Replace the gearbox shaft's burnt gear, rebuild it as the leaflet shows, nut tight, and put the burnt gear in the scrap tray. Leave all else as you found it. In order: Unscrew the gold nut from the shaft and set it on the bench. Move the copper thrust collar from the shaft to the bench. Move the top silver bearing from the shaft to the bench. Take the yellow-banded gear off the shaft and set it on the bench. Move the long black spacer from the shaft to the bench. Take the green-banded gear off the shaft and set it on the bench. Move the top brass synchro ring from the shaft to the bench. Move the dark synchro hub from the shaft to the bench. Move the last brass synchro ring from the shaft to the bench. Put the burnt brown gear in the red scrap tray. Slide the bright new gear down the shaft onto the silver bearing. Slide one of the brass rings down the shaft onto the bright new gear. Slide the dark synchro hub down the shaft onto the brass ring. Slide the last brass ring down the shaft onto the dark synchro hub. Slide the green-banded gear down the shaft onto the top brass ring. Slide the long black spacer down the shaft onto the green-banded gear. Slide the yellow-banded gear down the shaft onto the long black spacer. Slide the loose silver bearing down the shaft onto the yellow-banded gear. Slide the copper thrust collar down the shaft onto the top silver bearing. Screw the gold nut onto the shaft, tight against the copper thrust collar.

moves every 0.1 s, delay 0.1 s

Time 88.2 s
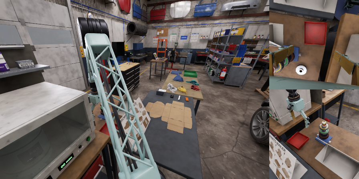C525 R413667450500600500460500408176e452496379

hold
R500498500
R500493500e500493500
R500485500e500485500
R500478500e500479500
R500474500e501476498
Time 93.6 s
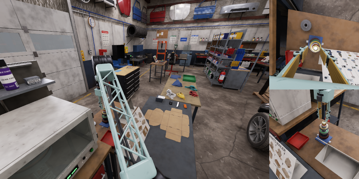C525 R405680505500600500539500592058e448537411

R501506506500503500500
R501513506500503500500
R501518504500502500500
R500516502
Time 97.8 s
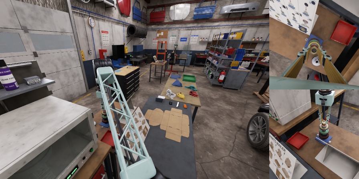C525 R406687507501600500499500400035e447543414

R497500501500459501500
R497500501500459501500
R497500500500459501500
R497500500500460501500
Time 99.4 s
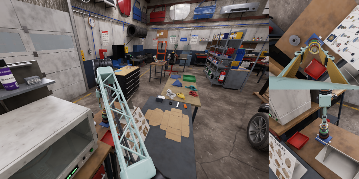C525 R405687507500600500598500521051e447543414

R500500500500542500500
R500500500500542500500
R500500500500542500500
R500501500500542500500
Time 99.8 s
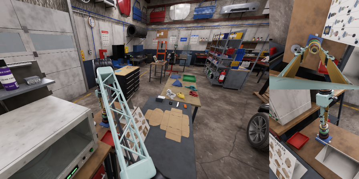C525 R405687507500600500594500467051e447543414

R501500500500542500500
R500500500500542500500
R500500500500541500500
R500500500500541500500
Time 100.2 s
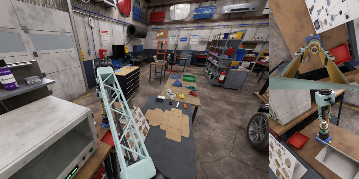C525 R406687507500600500557500418051e447543414

R500501500500542500500
R500500500500542500500
R500500500500542500500
R501500500500542500500
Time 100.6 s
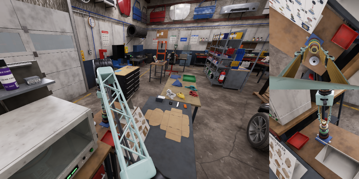C525 R405687507500600500499500400051e447543414

R501500500500542500500
R500500500500541500500
R500500500500541500500
R500500500500542500500
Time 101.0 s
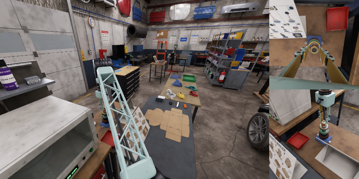C525 R406687507500600500441500419051e447543414

R500500500500542500500
R500500500500542500500
R500500500500541500500
R500501500500542500500
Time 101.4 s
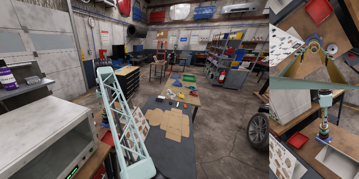C525 R406687507500600500405500468051e447543414

R500501500500542500500
R500500500500541500500
R500500500500541500500
R500500500500542500500
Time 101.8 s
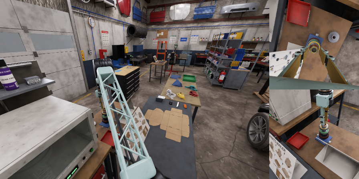C525 R406687507500600500404500529051e447543414

R500501500500542500500
R500500500500542500500
R500500500500542500500
R500500501500542500500
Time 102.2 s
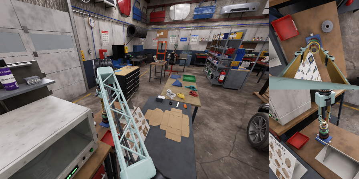C525 R406687507500600500439500579051e447543414

R500500500500541501500
R500500500500541501500
R500500500500541500500
R500500500500538500500
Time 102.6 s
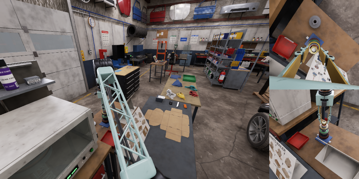C525 R406687507500600500496500600051e447543414

R500501500500523500500
hold
hold
R500500500500499500472
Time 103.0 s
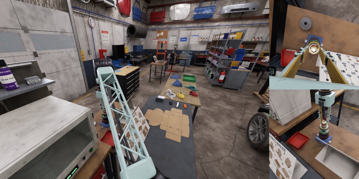C525 R406687507500600500531500595051e447543414

hold
hold
hold
hold
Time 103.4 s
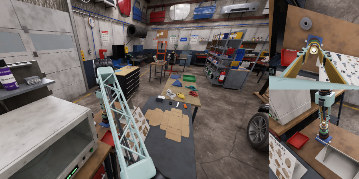C525 R406687507500600500531500595038e447543414

hold
hold
hold
R499500501500483500500
R499500501500466500500
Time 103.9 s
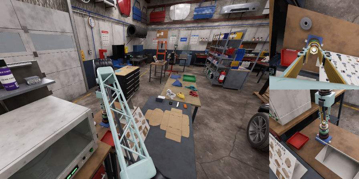C525 R406687507500600500531500595035e447543414

R500500501500458500500
R500500501500458500500
R500500501500458500500
R499500501500458500500
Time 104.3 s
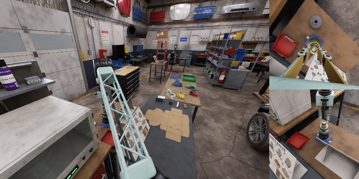C525 R406687507500600500477500597035e447543414

R500500501500458500500
R500500501501457500500
R500500501500457500500
R499500501500458500500
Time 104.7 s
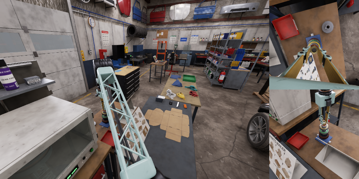C525 R406687507500600500425500566035e447543414

R500500501501458500500
R500500501501458500500
R500500501500458500500
R500500501500458500500
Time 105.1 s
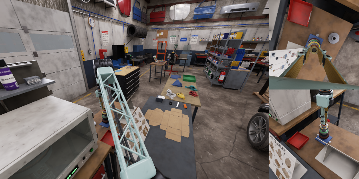C525 R406687507500600500400500510035e447543414

R500500501501458500500
R500500501500458500500
R500500501500458500500
R500500501500458501500
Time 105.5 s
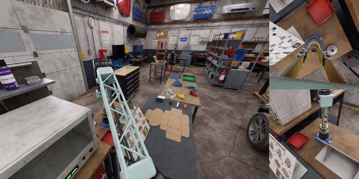C525 R406687507500600499413500450035e447544414

R500500501500458501500
R500500501500458501500
R500500501500458501500
R500500501500459501500
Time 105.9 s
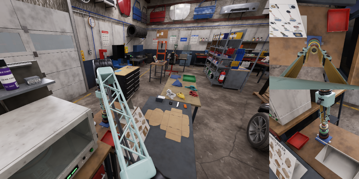C525 R406687507500600500458500409035e447543414

R500500501500458500500
R500500501500458500500
R500500501500458500500
R500500501500459500500
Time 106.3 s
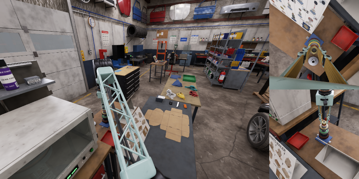C525 R406687507500600500519500402035e447543414

R500500501500458500500
R500500501500458500500
R500500501500458500500
R500500501500458500500
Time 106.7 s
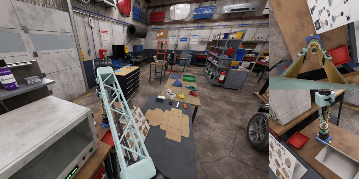C525 R406687507500600500572500431035e447543414

R500500501500458500500
R500500501500459500500
R500500501500459500500
R500500501500462500516
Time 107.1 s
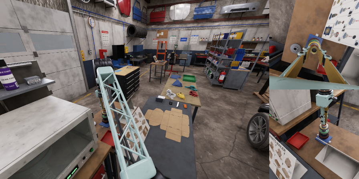C525 R406687507500600500599500485035e447543414

R500500501500477500500
R500500501500492500500
R500500500
hold
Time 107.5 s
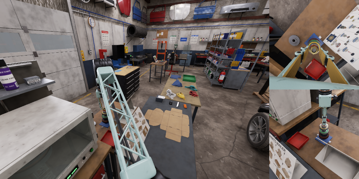C525 R406687507500600500598500521051e447543414

hold
R500500500500517500500
R500500500500534500500
R500500500500542500500
R500500500500542500500
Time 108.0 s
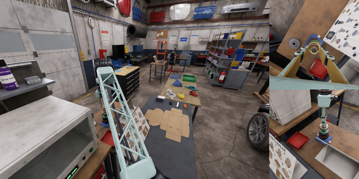C525 R406687507500600500600500498051e447543414

R500500500500542500500
R500500500500542500500
R500500500500542500500
R500500500500542500500
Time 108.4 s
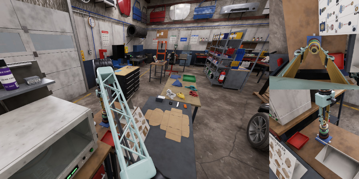C525 R406687507500600500580500440051e447543414

R500500500500542500500
R500500500500542500500
R500500500500542500500
R500500500500541500500
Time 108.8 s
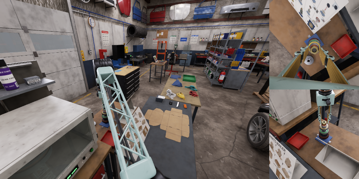C525 R406687507500600500530500404051e447543414

R500500500500541500500
R500500500500542500500
R500500500500542500500
R500500500500541500500
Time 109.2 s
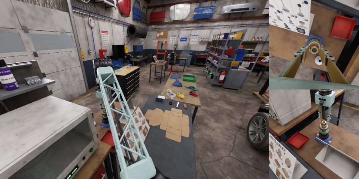C525 R406687507500600500469500405051e447543414

R500500500500541500500
R500500500500542500500
R500500500500542500500
R500500500500542500500
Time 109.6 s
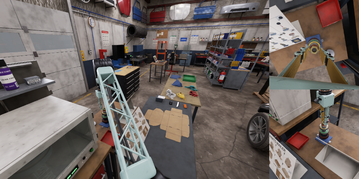C525 R406687507500600500420500440051e447543414

R500500500500542500500
R500500500500542500500
R500500500500541500500
R500500500500541500500
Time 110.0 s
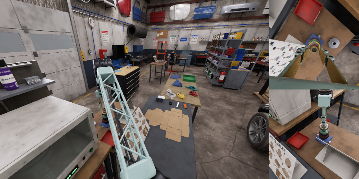C525 R406687507500600500400500499051e447543414

R500500500500542500500
R500500500500542500500
R500500500500542500500
R500501500500542500500
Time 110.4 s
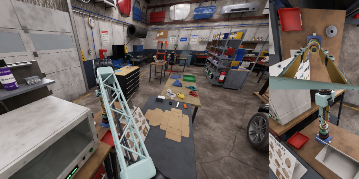C525 R406687507500600500418500557051e447543414

R500501500500541500500
R500500500500541500500
R500499500500542500500
R500500500500542500500
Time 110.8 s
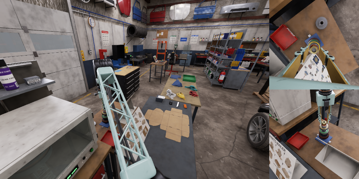C525 R406687507500600500466500594051e447543414

R500501500501541500500
R500501500501537500500
R500499500500523500500
hold
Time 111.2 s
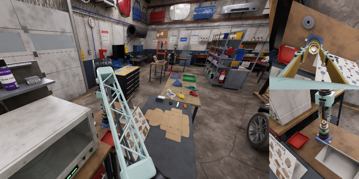C525 R406687507500600500524500597051e447543414

R500500500
R500500500500499500472
hold
hold
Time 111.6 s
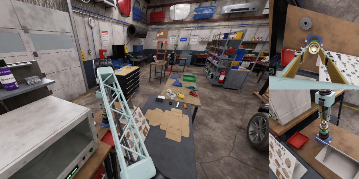C525 R406687507500600500531500595051e447543414

hold
hold
hold
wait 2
R500500501501483500500
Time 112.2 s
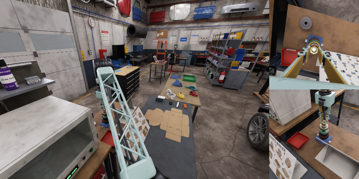C525 R406687507500600500531500595035e447543414

R500500501500466500500
R500500501500458500500
R500500501500458501500
R500500501500458500500
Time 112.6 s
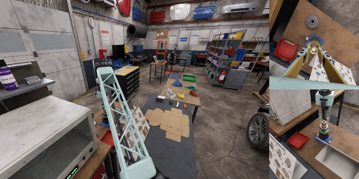C525 R406687507500600500492500600035e447543414

R500500501500458500500
R500500501500458500500
R500500501500458500500
R500500501500458500500
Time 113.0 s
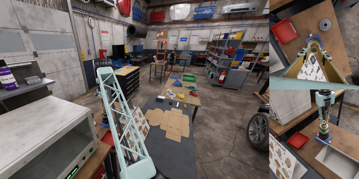C525 R406687507500600500436500577035e447543414

R500500501500458500500
R500500501500458500500
R500500501500458500500
R500500501500458500500
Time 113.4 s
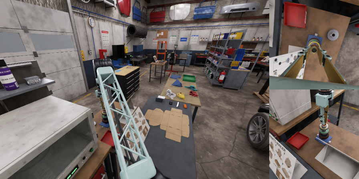C525 R406687507500600500403500526035e447543414

R500500501500458500500
R500500501500458500500
R500500501500457500500
R500500501500457500500
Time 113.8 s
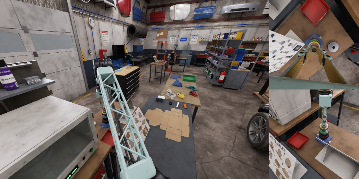C525 R406687507500600500406500465035e447543414

R500500501500458500500
R500500501500458500500
R500500501500458500500
R500500501500458500500
